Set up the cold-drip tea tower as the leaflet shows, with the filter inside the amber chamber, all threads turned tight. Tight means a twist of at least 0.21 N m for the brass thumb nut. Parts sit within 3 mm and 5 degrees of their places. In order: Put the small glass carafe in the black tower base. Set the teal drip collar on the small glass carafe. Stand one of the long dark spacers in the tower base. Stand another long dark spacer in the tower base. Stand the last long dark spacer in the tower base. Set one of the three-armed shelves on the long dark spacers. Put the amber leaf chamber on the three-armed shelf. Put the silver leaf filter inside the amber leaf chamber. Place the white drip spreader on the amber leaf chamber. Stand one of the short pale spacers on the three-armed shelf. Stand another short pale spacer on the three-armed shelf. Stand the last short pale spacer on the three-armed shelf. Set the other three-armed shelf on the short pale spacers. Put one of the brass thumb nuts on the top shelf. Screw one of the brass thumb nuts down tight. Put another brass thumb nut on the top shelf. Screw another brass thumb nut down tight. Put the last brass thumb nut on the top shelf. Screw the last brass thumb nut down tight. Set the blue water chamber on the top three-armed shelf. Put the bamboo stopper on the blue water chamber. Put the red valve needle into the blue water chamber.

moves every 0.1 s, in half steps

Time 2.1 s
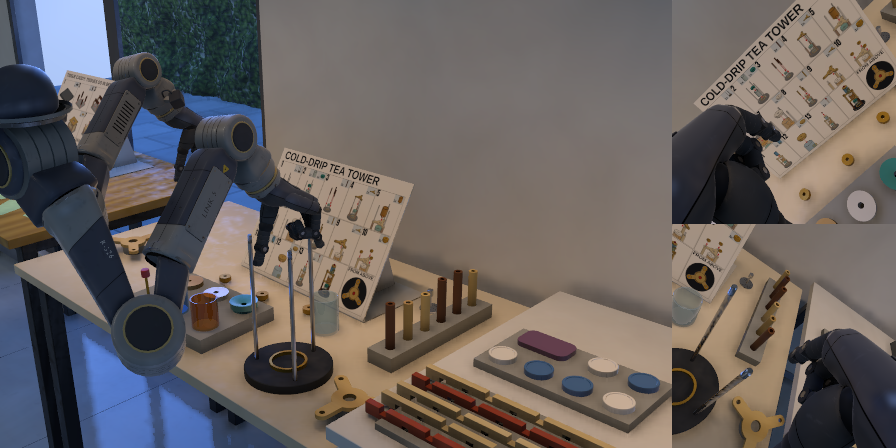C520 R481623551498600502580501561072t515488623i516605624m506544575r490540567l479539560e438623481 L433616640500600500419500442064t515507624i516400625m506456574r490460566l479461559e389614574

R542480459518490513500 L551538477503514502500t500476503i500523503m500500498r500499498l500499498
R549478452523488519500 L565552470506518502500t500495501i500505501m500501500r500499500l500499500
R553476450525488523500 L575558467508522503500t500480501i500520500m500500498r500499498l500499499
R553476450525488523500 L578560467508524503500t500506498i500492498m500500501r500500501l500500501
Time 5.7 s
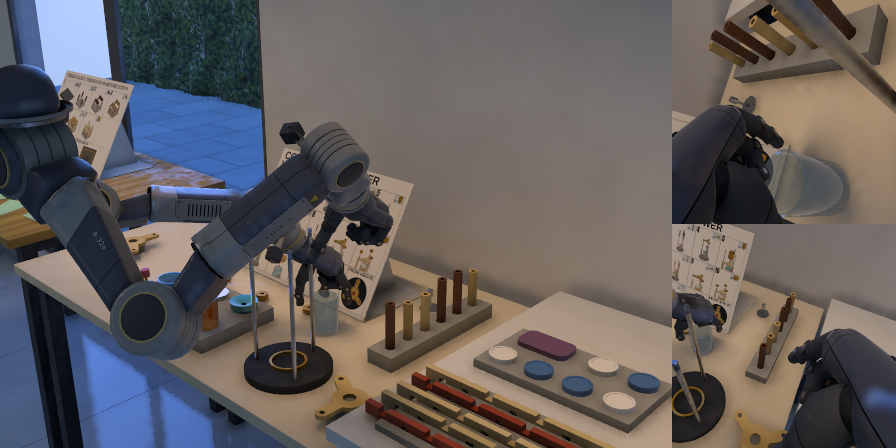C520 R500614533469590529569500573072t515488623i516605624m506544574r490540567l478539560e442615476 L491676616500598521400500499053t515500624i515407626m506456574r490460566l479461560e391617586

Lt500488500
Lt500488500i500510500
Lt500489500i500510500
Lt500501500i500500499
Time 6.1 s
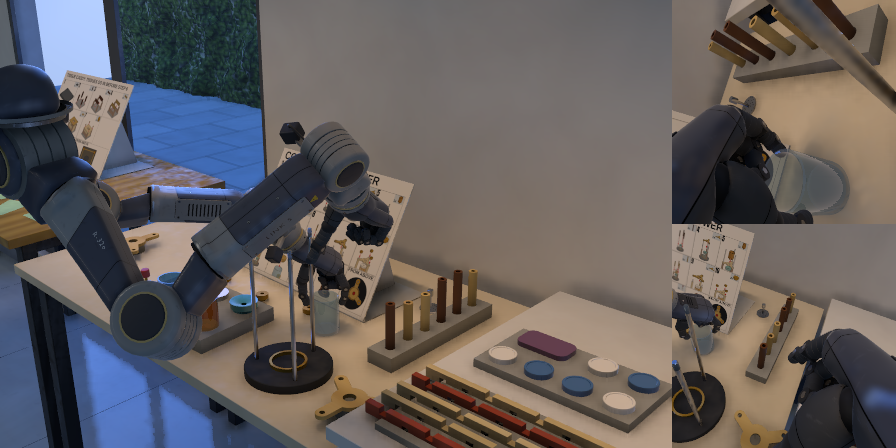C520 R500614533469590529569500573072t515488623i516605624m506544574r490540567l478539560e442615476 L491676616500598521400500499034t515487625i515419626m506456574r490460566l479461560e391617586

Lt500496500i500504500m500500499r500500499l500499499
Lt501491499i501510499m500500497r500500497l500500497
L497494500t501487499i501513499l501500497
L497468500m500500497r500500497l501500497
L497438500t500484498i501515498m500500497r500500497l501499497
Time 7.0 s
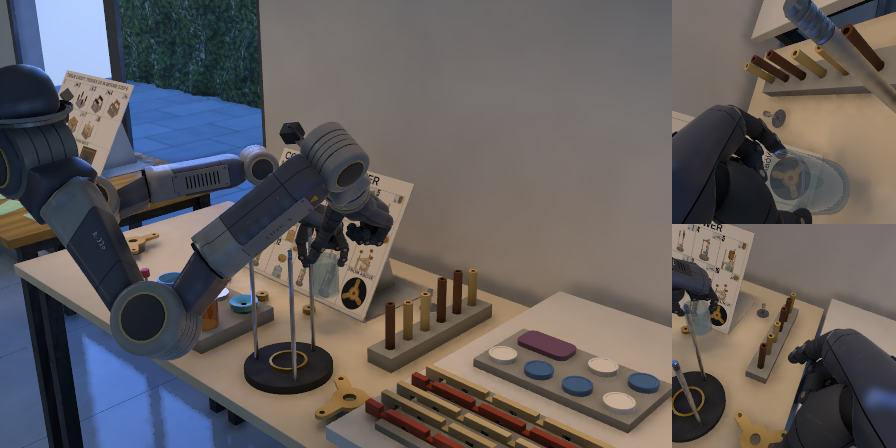C520 R500614533469590529569500573072t515488623i516605624m506544574r490540567l478539560e442615476 L492652616500598521400500499033t515486625i515420625m506456567r490460560l479460554e393612581

L497386500t501485498m500500497r500499497l500499498e524454490
L497386500e525450496
L496388499m500500497e526448499
L494388501e527442500
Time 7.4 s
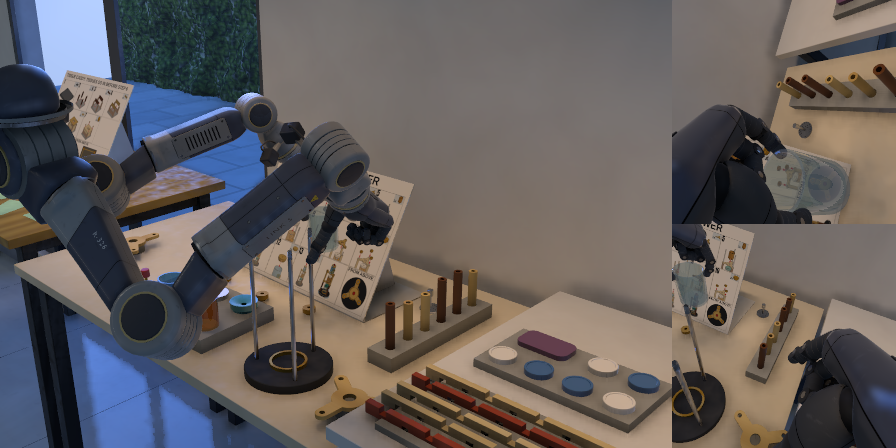C520 R500614533469590529569500573072t515488623i516605624m506544574r490540567l478539560e442615476 L491628616500598521400500499033t515486625i515420625m506456564r490459557l479459552e398602579

L493388493500494500500m500499498r500499499l500499499
L486394478500488500500
L476418448500482500500
L465444421500476500500r499499499
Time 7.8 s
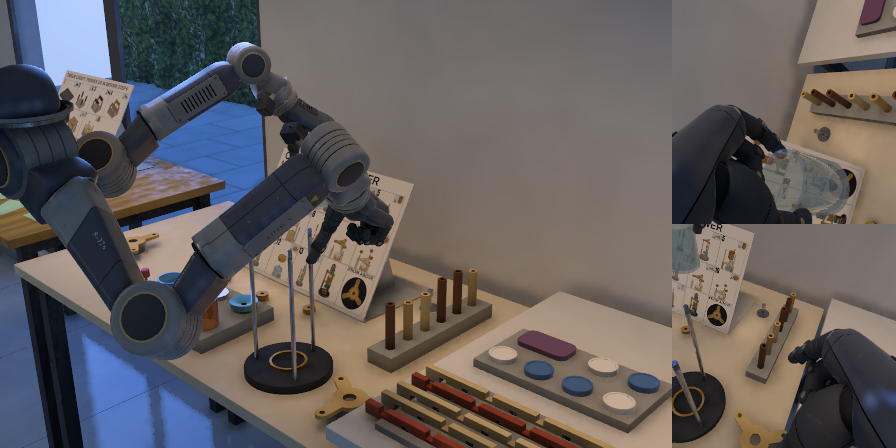C520 R500614534469590529569500573072t515488623i516605624m506544574r490540567l478539560e442615476 L489606611499598521400500491034t515486625i515420625m506455563r490458556l478458551e401593575

L458472404500472500500
L456492400500470500500
L456510400499472502500e466512444
L459526407499472502500e463516449
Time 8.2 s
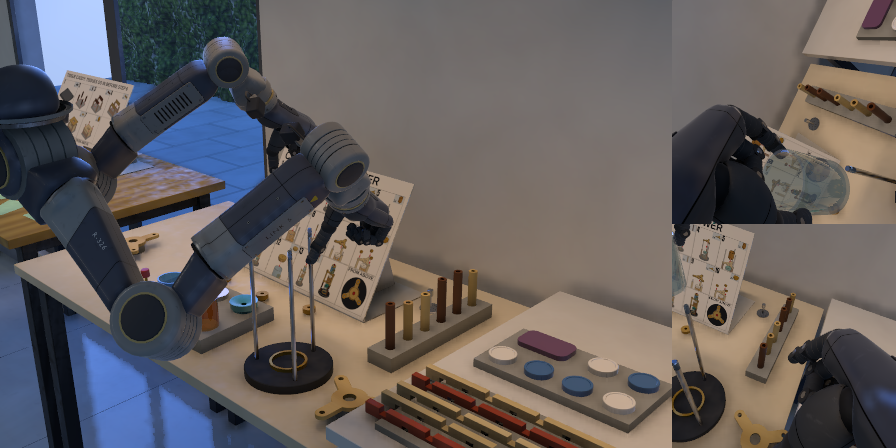C520 R500614533469590529569500573072t515488623i516605624m506544574r490540567l478539560e442615476 L480604589494598519405500470034t515486625i515420625m506455562r490458556l478458551e394595563

L466556427502476501500
L478584452502480501500
L487602476
L495608494
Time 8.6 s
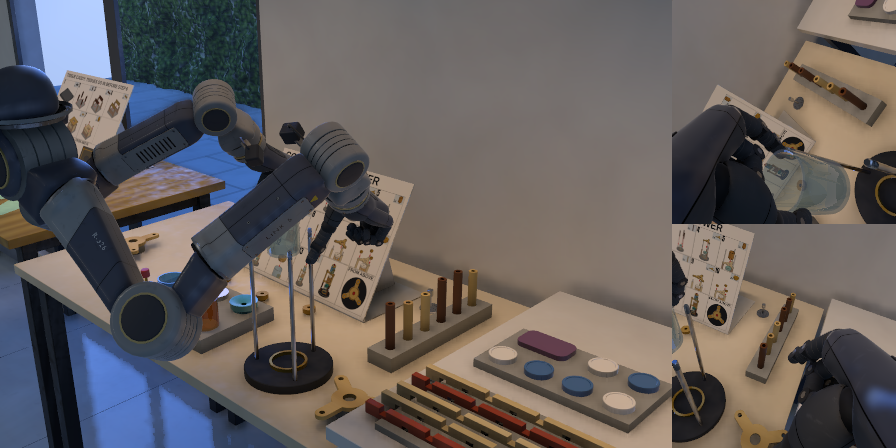C520 R500614533469590529569500573072t515488623i516605624m506544574r490540567l478539560e442615476 L475620577491598519410500456034t515486625i515420625m506455562r490458556l478458551e386605558

L497610500
L497608500e475542511
L496608499
L496606499
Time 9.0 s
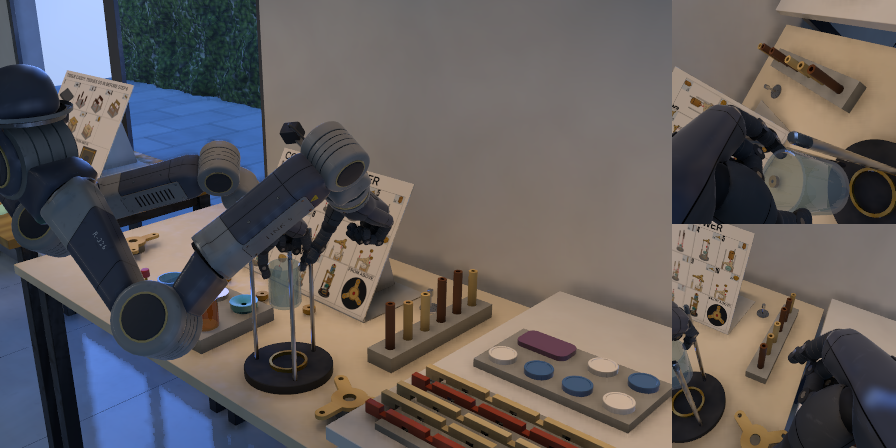C520 R500614533469590529569500573072t515488623i516605624m506544574r490540567l478539560e442615476 L475645577491598519410500457034t515486625i515420625m506455562r490458556l478458551e380615561

L496596502
L497582500
L497564500
L497546500
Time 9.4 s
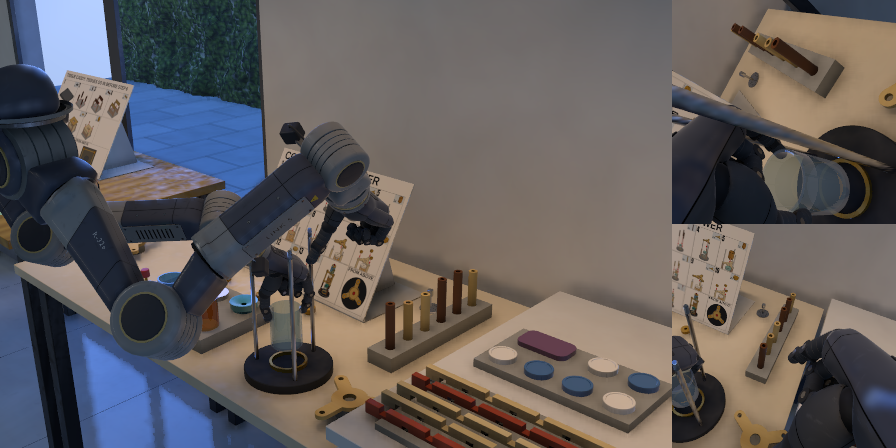C520 R500614533469590529569500573072t515488623i516605624m506544574r490540567l478539560e442615476 L475664577491598519410500457034t515486625i515420625m506455562r490458556l478458551e378621565

L497524500
hold
hold
hold
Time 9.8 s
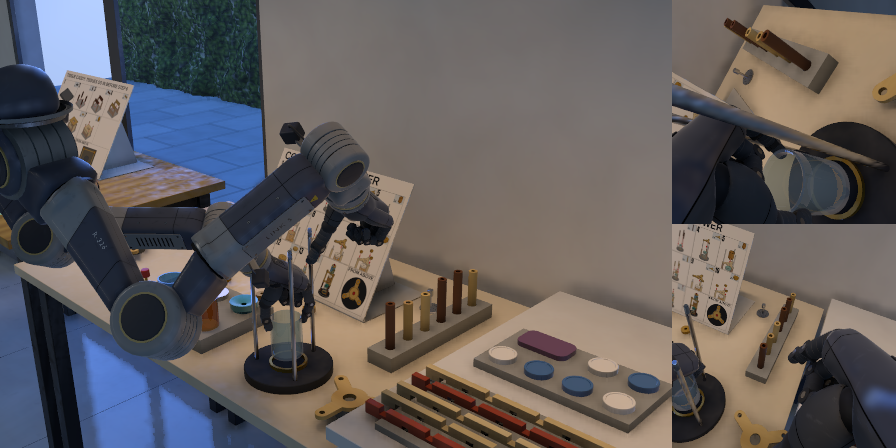C520 R500614533469590529569500573072t515488623i516605624m506544574r490540567l478539560e442615476 L475667577491598519410500457034t515486625i515420625m506455562r490458556l478458551e377622566

L499502502497498500500
L500506500
L500508500
L498508499
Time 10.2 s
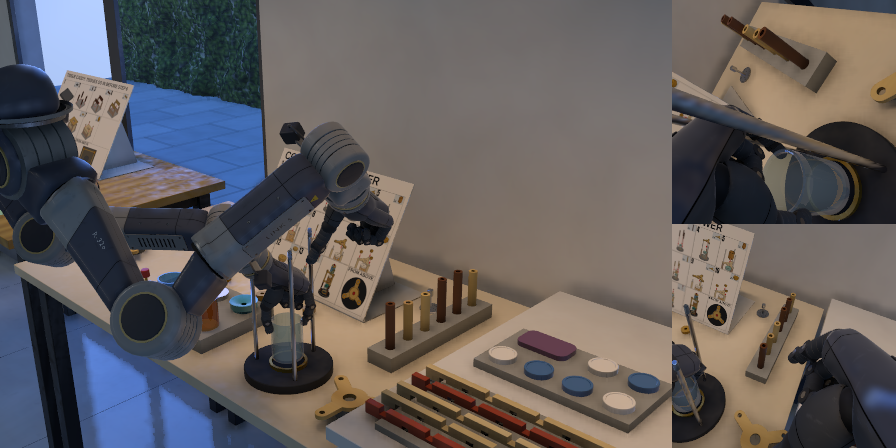C520 R500614533469590529569500573072t515488623i516605624m506544574r490540567l478539560e442615476 L475669577490598517410499456034t515486625i515420625m506455562r490458556l478458551e378622566

L497508500
L497508500
L497510500
L497508500
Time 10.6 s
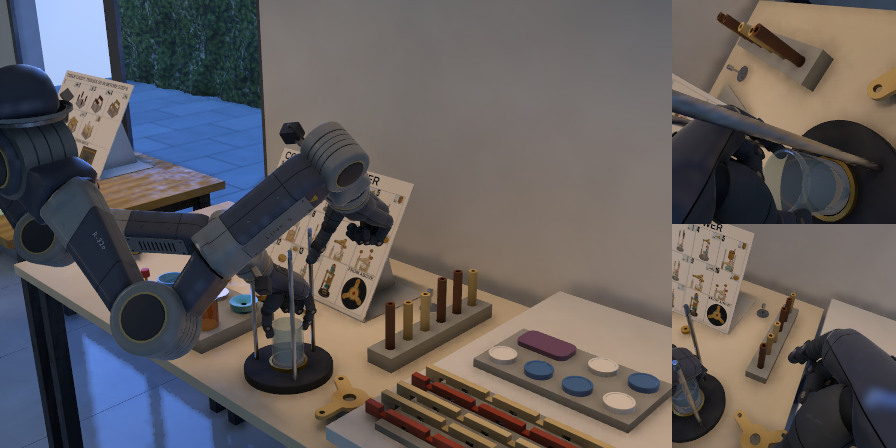C520 R500614533469590529569500573072t515488623i516605624m506544574r490540567l478539560e442615476 L476671577490598518410499456034t515486625i515420625m506455562r490458556l478458551e378622567

L497504500
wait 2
Lt502488499i501511499
Lt500496500i500504500
Lt500501500i500499500
Lt500502500i500498500
Lt500503500i500497500
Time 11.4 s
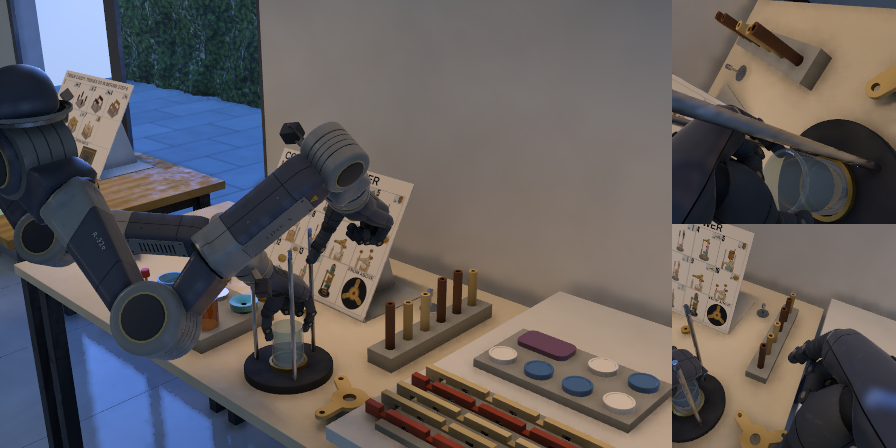C520 R500614533469590529569500573072t515488623i516605624m506544574r490540567l478539560e442615476 L476672577490598518410499456037t515488625i515418625m506455562r490458556l478458551e378622567

Lt500504500i500496500
Lt500512500i500489500m500501505r500500503l500501504
Lt500510500m500501506r500501504l500501503
Lm500499507r500502507l501502506
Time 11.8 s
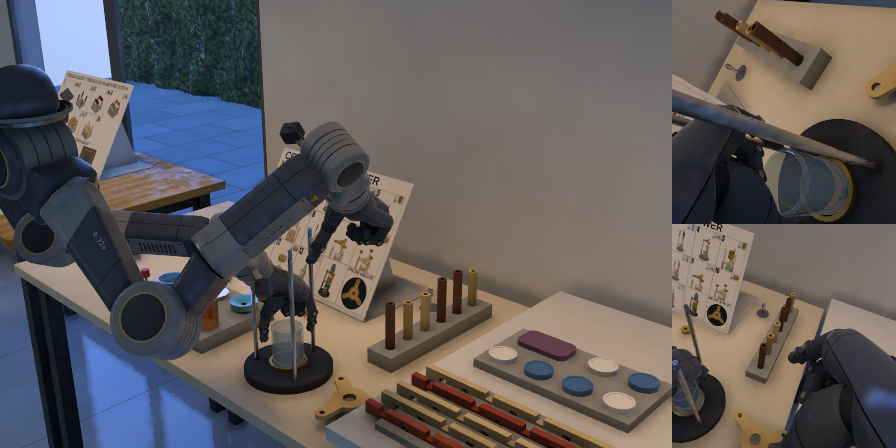C520 R500614533469590529569500573072t515488623i516605624m506544574r490540567l478539560e442615476 L476672577490598518410499456052t515498625i515407626m506456567r490458559l478459554e378622567

Lm500500506r500500504l500501503
Lm500500505r500500504l500500503
Lm500501504r500500502l500500502
L497494500r500500502
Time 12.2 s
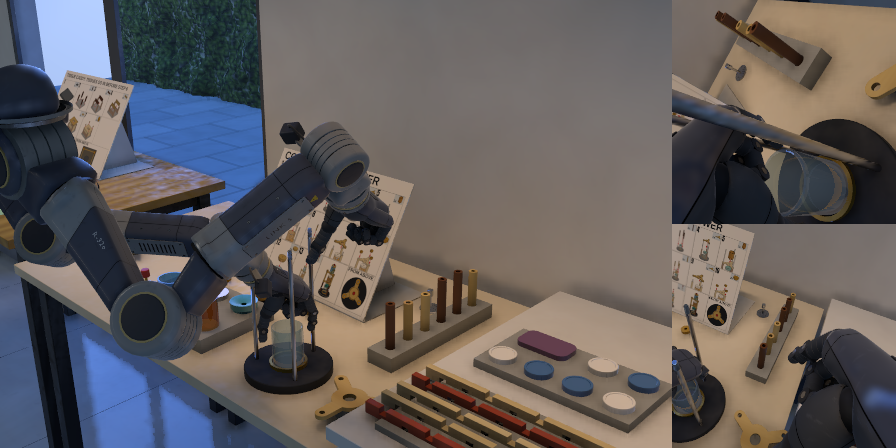C520 R500614533469590529569500573072t515488623i516605624m506544574r490540567l478539560e442615476 L476672577490598518410499456053t515500625i515406626m506456573r490459564l478460558e378622567

L497470500r500500502
L497442500l501500501e504486483
L497416500r500501501e508478479
L497400500r500501501e512472479
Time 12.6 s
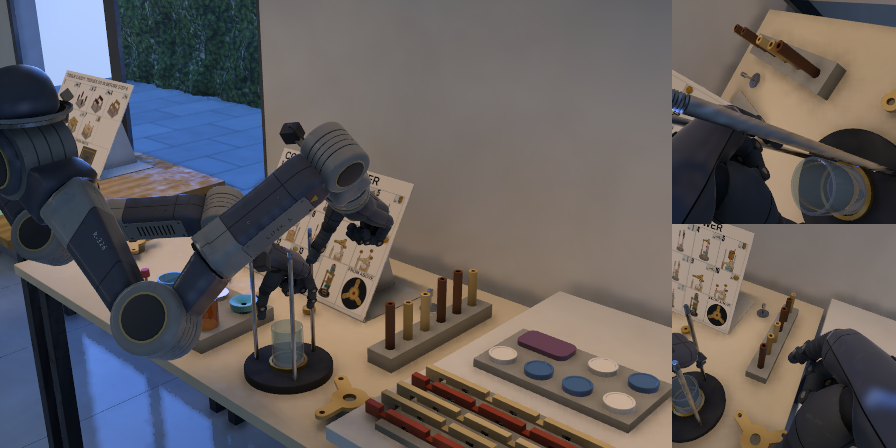C520 R500614533469590529569500573072t515488623i516605624m506544574r490540567l478539560e442615476 L476658577491598517410499456053t515500625i515406626m506457574r490459566l479460559e378620564

L497392500e518466481
L497392500e522462483
L497390500e523458485
L496390502e528452485
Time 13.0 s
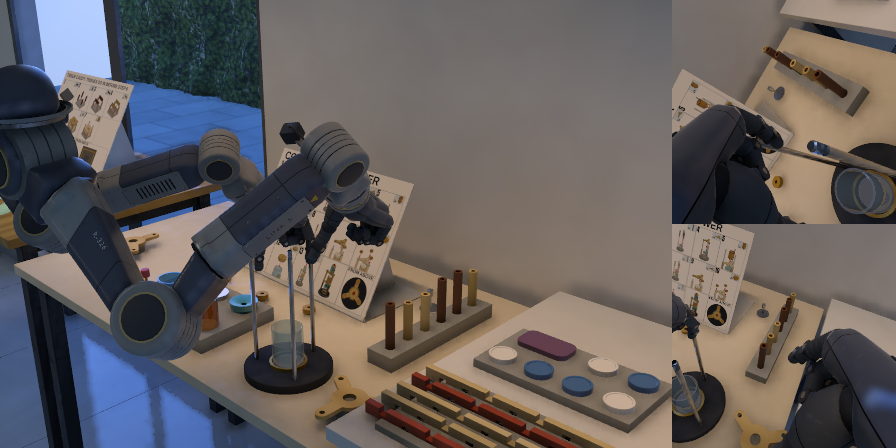C520 R500614533469590529569500573072t515488623i516605624m506544574r490540567l478539560e442615476 L476634577491598517410499456053t515500625i515406625m506457574r490460566l479460559e382612560

L496390502e528448488
L495396507e527446490
L483420527
L470454552500502500500
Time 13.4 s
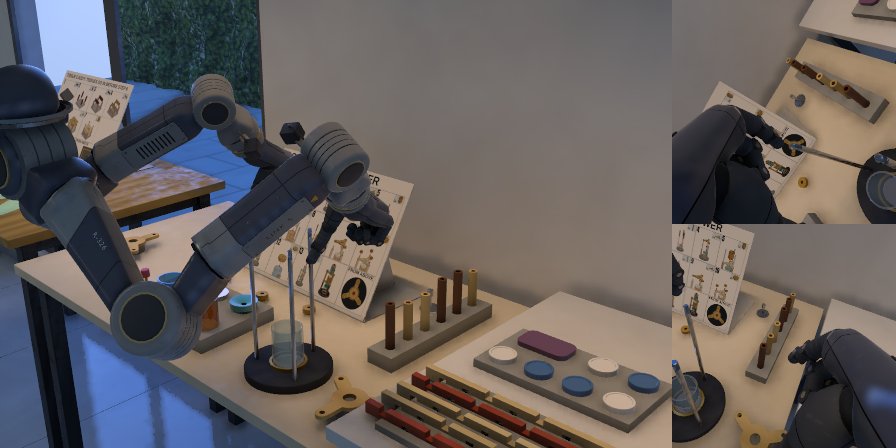C520 R500614533469590529569500573072t515488623i516605624m506544574r490540567l478539560e442615476 L473615581491598517410499456053t515500625i515406625m506457574r490460566l479460559e387603558

L464506568
L461550573
L461570573
L462572571
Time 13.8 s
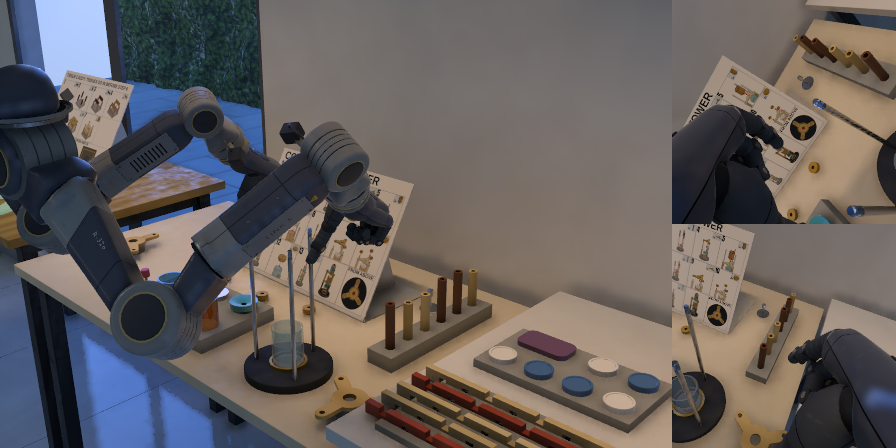C520 R500614534469590529569500573072t515488623i516605624m506544574r490540567l478539560e442615476 L466625597491598517410499457053t515500625i515406625m506457574r490460566l479460559e383613562

L462572571
L459570571502502501500e465550524
L461570573e465548524
L462572571501502498500e465546529
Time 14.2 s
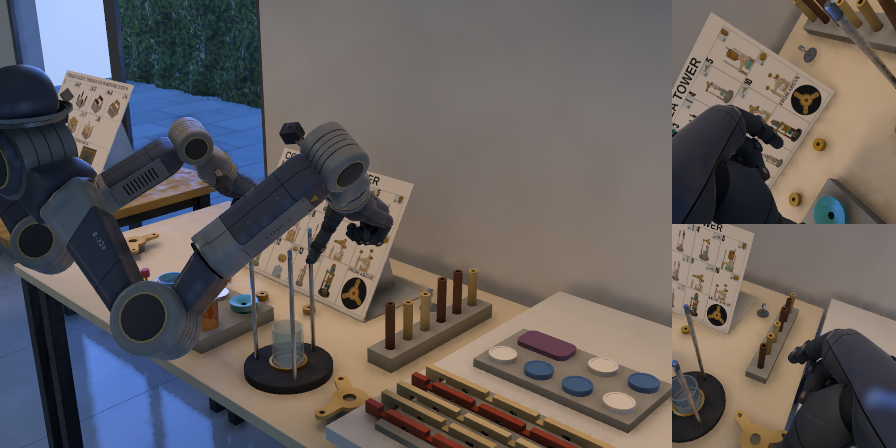C520 R500614533469590529569500573072t515488623i516605624m506544574r490540567l478539560e442615476 L458641612491598518409499458053t515500625i515406625m506457574r490460566l479460559e375625568

L463576569
L465578563
L470582552
L478586538
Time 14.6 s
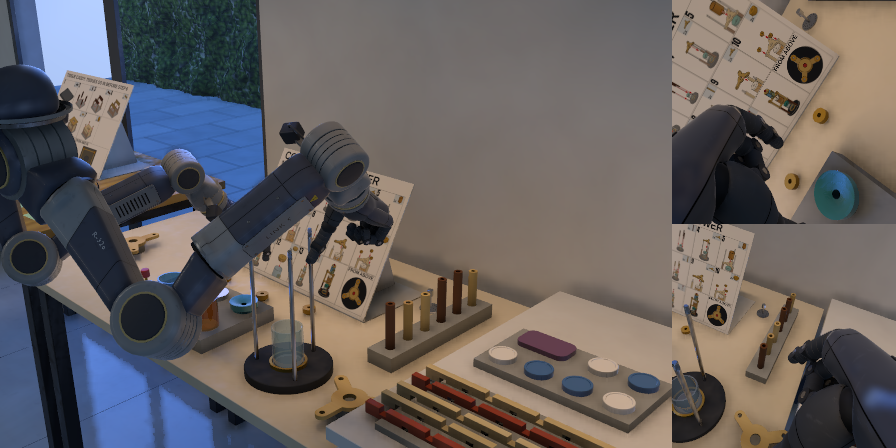C520 R500614533469590529569500573072t515488623i516605624m506544574r490540567l478539560e442615476 L451659625491598518409500458053t515500625i515406625m506457574r490460566l479460559e366634575

L485578521
L493562510
L496534502
hold
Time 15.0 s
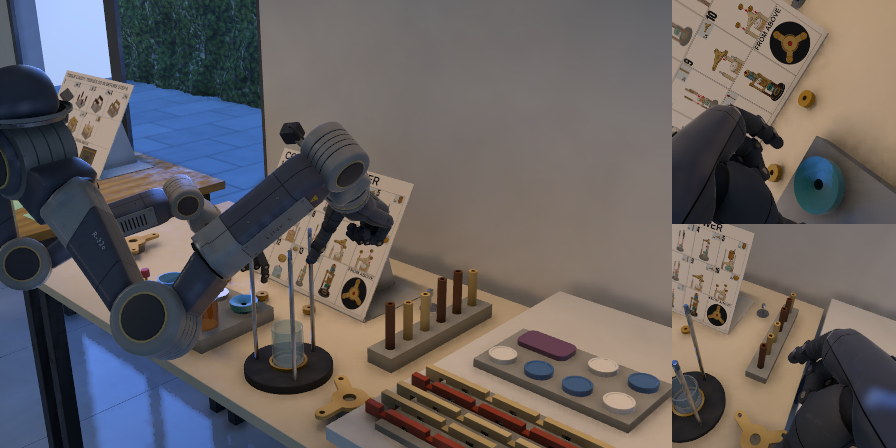C520 R500614533469590529569500573072t515488623i516605624m506544574r490540567l478539560e442615476 L450670627491598518409500458053t515500625i515406625m506457574r490460566l479460559e361638579

hold
hold
L500514500
L500532500e496500499
L498536499e493502500
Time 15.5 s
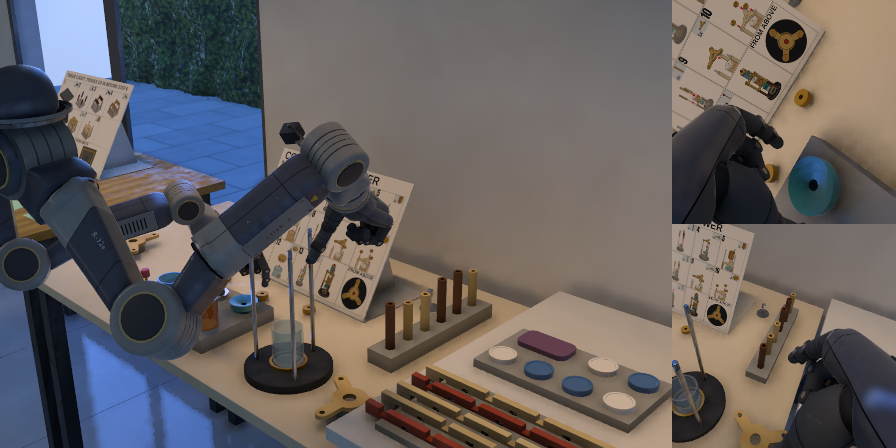C520 R500614533469590529569500573072t515488623i516605624m506544574r490540567l478539560e442615476 L450674627491598518409500458053t515500625i515406625m506457574r490460566l479460559e360639579

L498532499e493504503
L497528500e495504504
L497522500e496502502
hold
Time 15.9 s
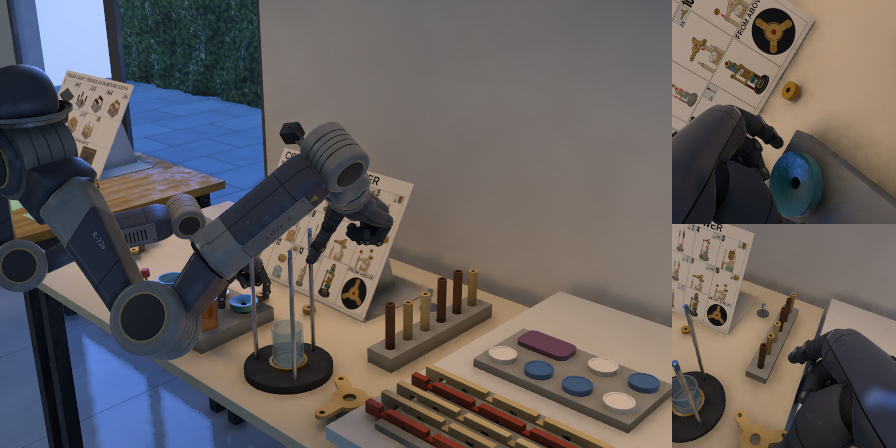C520 R500614533469590529569500573072t515488623i516605624m506544574r490540567l478539560e442615476 L450680627491598518409500458053t515500625i515406625m506457574r490460566l479460559e358639579

L497502500
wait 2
Lt500497500i500504500
Lt500490500i500512500
Lt500490500
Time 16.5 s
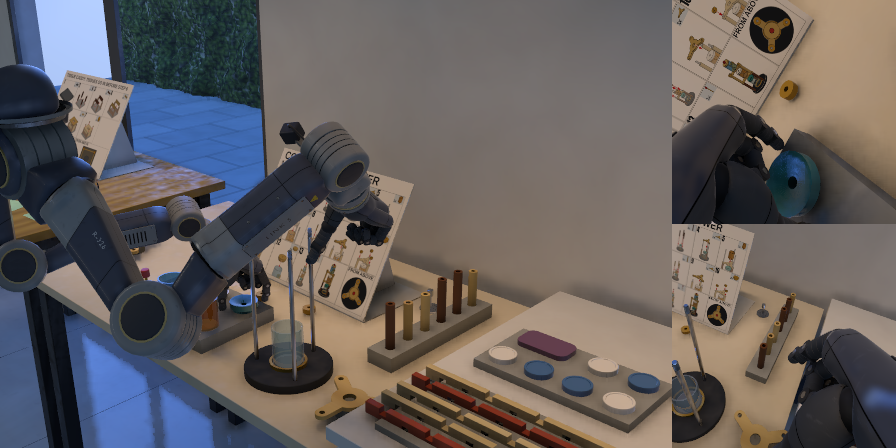C520 R500614533469590529569500573072t515488623i516605624m506544574r490540567l478539560e442615476 L450680627491598518409500458048t515497625i515411626m506457574r490460566l479460559e358639580

Lt500490500i500511500
Lt500491500i500511500
Lt500491500i500501500
Lt500500499i500502500
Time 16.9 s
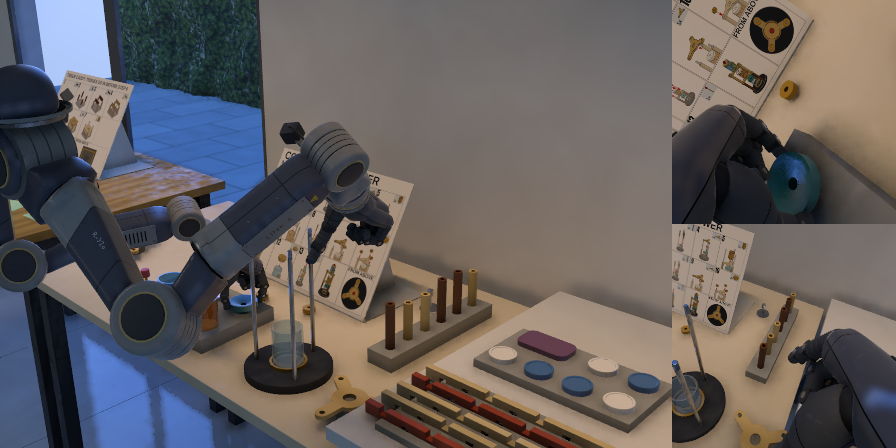C520 R500614533469590529569500573072t515488623i516605624m506544574r490540567l478539560e442615476 L450680627491598518409500458035t515488625i515420626m506457574r490460566l479460559e358639580

Lt501494499i501507499m500500498r500500498l500500499
Lt501491499i501515498m500500497r500500497l500500497
Lt500488499i501515498m500500497
L497494500t500484499i501516498m500500497r500500497l501499498
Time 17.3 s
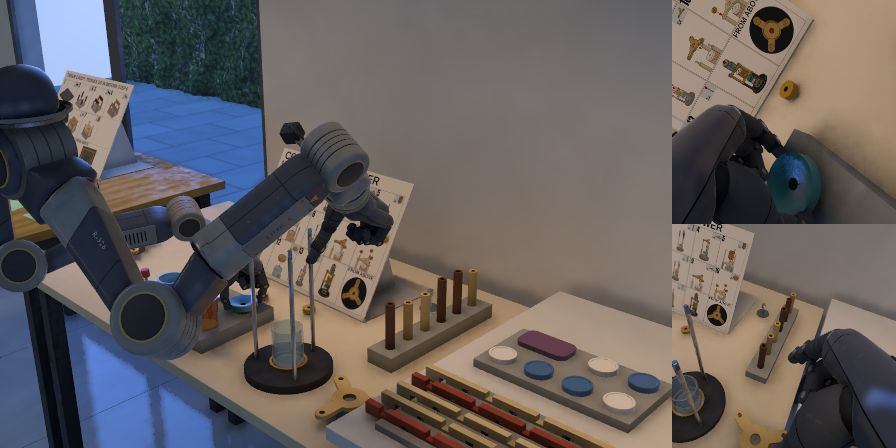C520 R500614533469590529569500573072t515488623i516605624m506544574r490540567l478539560e442615476 L450681627491598518409500458035t515488624i515422625m506456571r490460563l478460557e358639580

L498470499t500483498m500500497r500500497l501499498
L501440496m500500497l501499498
L505416486t501484498m500500497r500500497l500500498
L510404475
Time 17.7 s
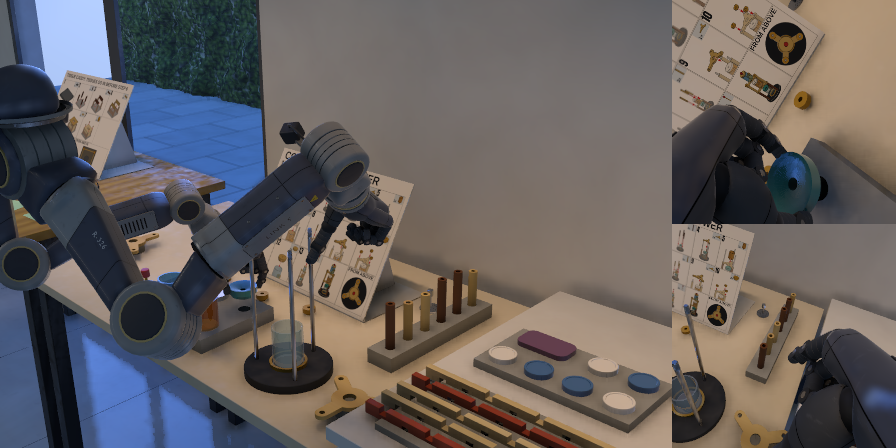C520 R500614533469590529569500573072t515488623i516605624m506544574r490540567l478539560e442615476 L451669626492598518409500458034t515488624i515422625m506456568r490460560l479459554e361638578

L518402461m500500497r500499497l500500498e543468467
L522408449e544462463
L527414438m500500497r500499498l500499498e543458464
L532418434e542454466
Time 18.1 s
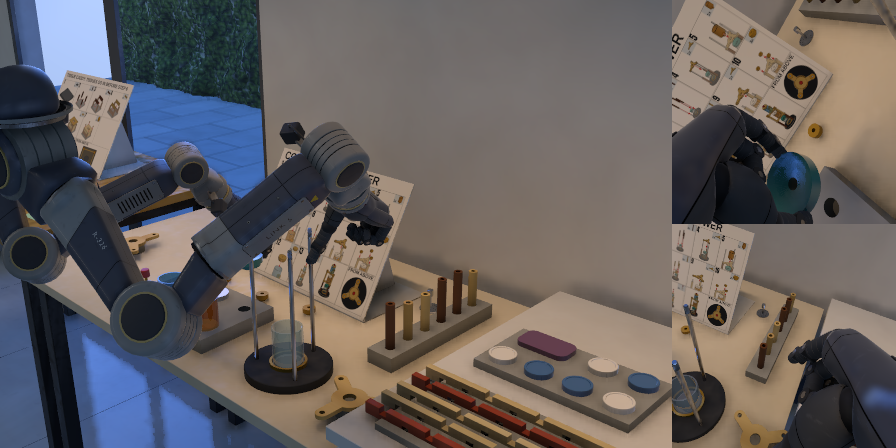C520 R500614533469590529569500573072t515488623i516605624m506544574r490540567l478539560e442615476 L456649615492598518409500458034t515488624i515422625m506456565r490459558l478459552e370630571

L533420433500498500500m500499498r500499499
L530420433
L530420433
L530420433r500499499l500500499
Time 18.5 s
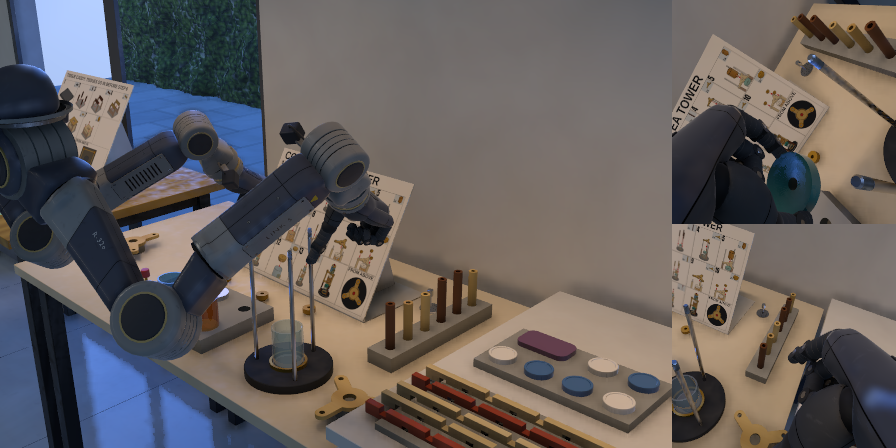C520 R500614533469590529569500573072t515488623i516605624m506544574r490540567l478539560e442615476 L464632600491598519410500457034t515488624i515422625m506455563r490458557l478459552e378619564

L532422434
L533424433500500500500
L534432428500498500500e530432475
L532454427e522440479
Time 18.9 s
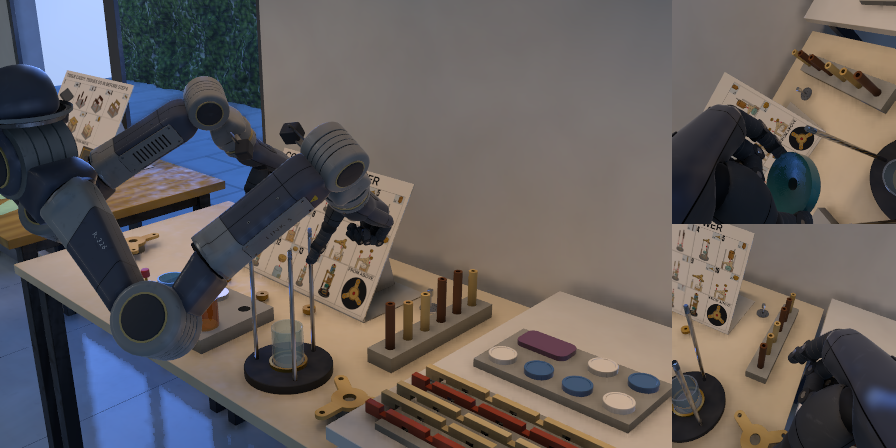C520 R500614533469590529569500573072t515488623i516605624m506544574r490540567l478539560e442615476 L472616585491598519410500456034t515488624i515422625m506455563r490458556l478459551e386606559

L523514447e505482493
L511574474e487526505
L501606491e476550510
L498608499e476550513
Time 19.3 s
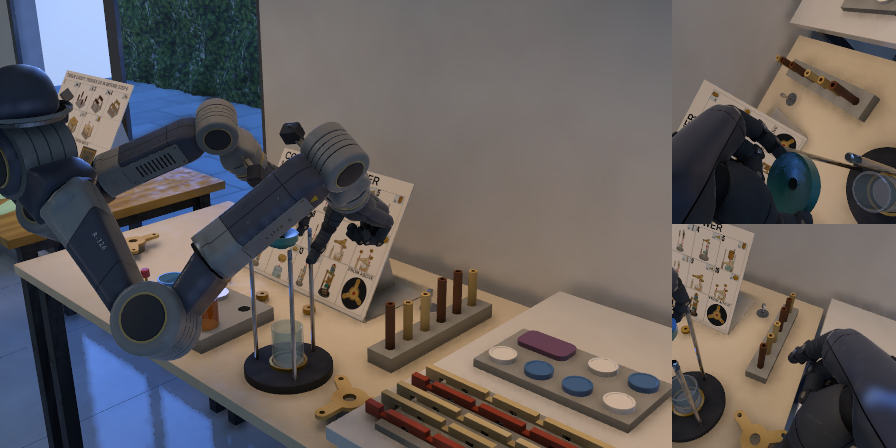C520 R500614533469590529569500572072t515488623i516605624m506544574r490540567l478539560e442615476 L475628577491598519410500456034t515488624i515422625m506455563r490458556l478459551e384608559

L496608502e477546515
L497604500
L497594500
L496580502
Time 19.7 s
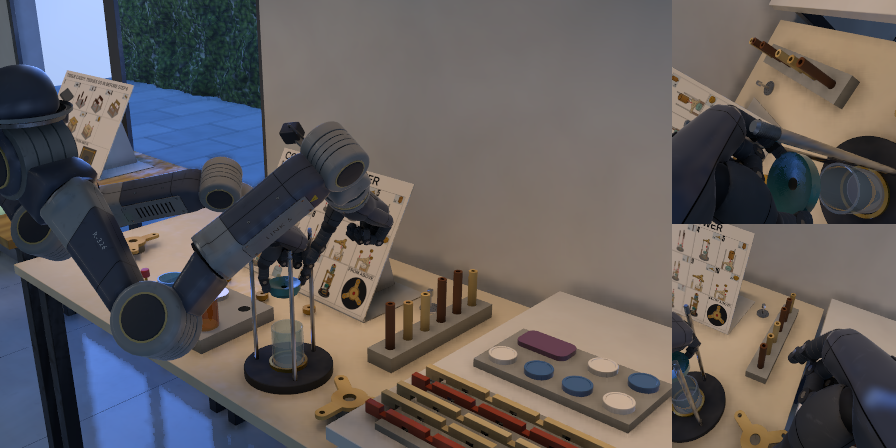C520 R500614533469590529569500573072t515488623i516605624m506544574r490540567l478539560e442615476 L475651577491598519410500456034t515488624i515422625m506455563r490458556l478459551e379617562

L497562500
L497546500
L496524499
hold
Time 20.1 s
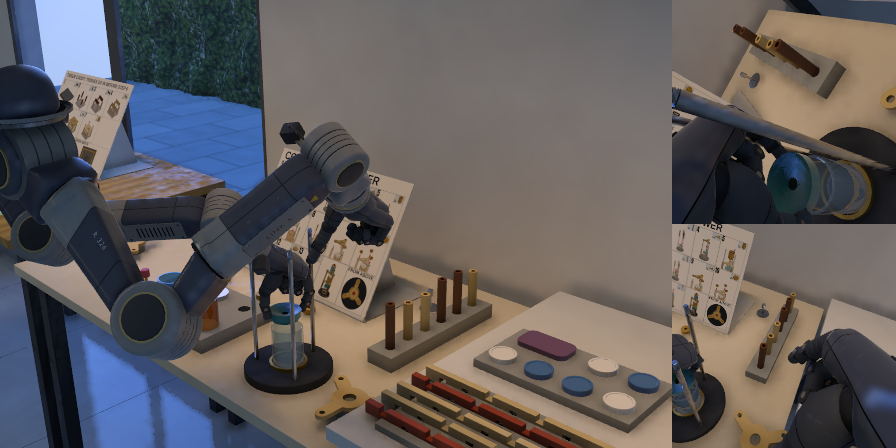C520 R500614533469590529569500573072t515488623i516605624m506544574r490540567l478539560e442615476 L475662577491598519410500456034t515488624i515422625m506455563r490458556l478459551e378620565

hold
hold
L497498500
L500502500
L502506501503500500500
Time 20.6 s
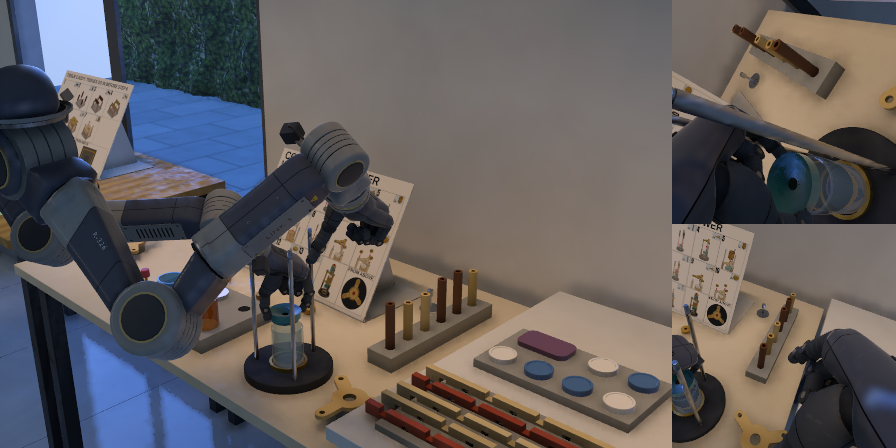C520 R500614533469590529569500573072t515488623i516605624m506544574r490540567l478539560e442615476 L475662577491598518410500456034t515488624i515422625m506455563r490458556l478459551e378620565

L502506501
L500506500500500500500
L497508500
L497508500
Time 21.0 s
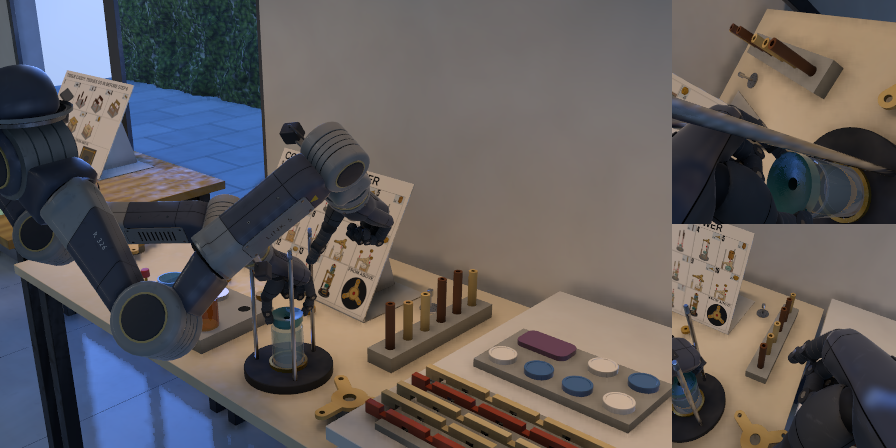C520 R500614533469590529569500573072t515488623i516605624m506544574r490540567l478539560e442615476 L476664577491598519410500456034t515488624i515422625m506455563r490458556l478459551e378620565

L497508500
L497508500
L497510500
L497508500
